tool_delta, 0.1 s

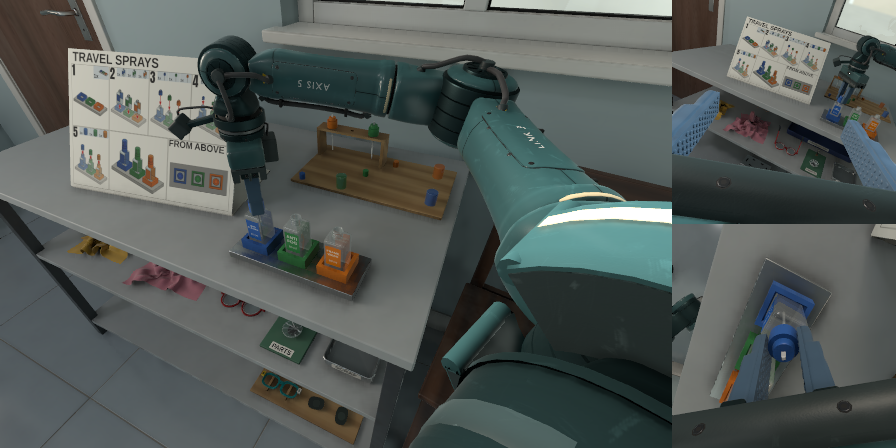R -133 321 439, 0 100 0, -25 0 97, 24. L -441 145 -56, 6 7 100, 100 -3 -6, 110. Base. Head -41 40. Camera 429, 0 64 77, 100 0 0

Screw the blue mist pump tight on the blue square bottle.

R500500501500500556476 L500500500 B500500500
